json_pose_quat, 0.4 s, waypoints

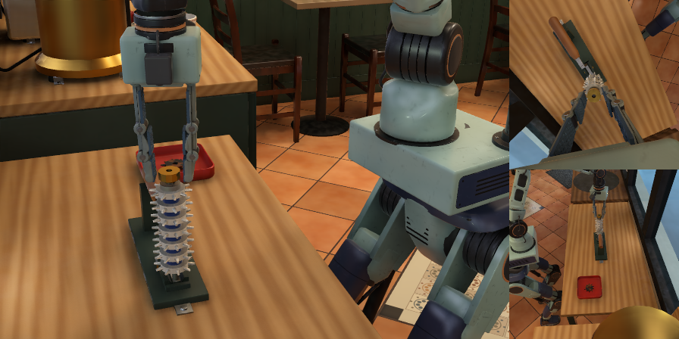R 531 56 205, 0 0 -100, -87 49 0, 38. Base. Camera 861 851 592, -46 -78 -42, -86 51 0
{"arm": {"position": [0.531, 0.056, 0.205], "rotation": [0.002, 0.504, -0.864, 0.001], "gripper": 0.038}, "base": [0.000, 0.000, 0.000]}

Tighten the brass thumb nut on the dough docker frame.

{"arm": {"position": [0.532, 0.056, 0.204], "rotation": [0.002, 0.830, -0.558, -0.002]}}
